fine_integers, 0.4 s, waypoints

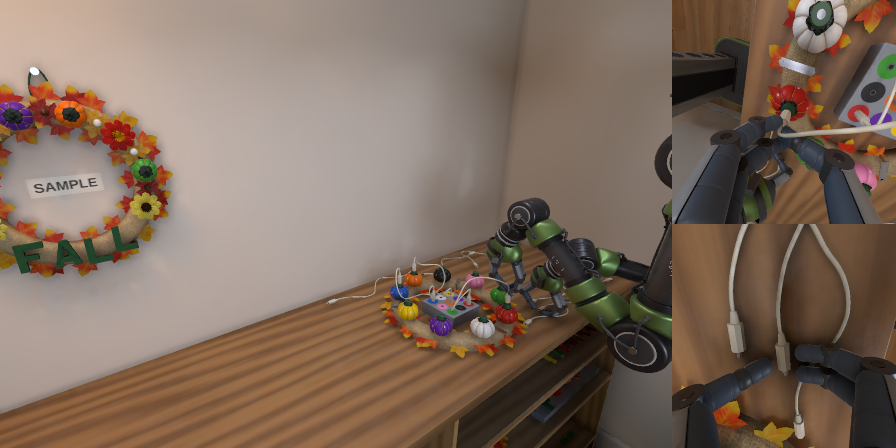R 396 29 0, 4 1 -100, -100 -6 -4, 22, tips 0 -20 129, 12 19 131, -12 19 129. L 406 205 136, -14 -15 -98, 96 21 -18, 0, tips 0 2 143, 12 -10 147, -12 0 144. Base. Camera -94 1071 630, 81 -49 -31, -53 -85 -3
39649,2881,4,-22620,21325,-375,2185,0,-2014,12938,1152,1897,13053,-1152,1866,12924,40573,20495,13601,-19297,-24339,3309,0,0,161,14299,1151,-975,14715,-1152,7,14398,0,0,0

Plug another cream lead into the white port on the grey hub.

39603,2900,-421,-22641,21381,-400,1281,0,-1514,12938,1152,1397,13053,-1151,1735,13059,40512,20517,12457,-19231,-24278,3374,0,0,-1898,13014,1151,1324,13518,-1152,1414,13635,8,-9,-2
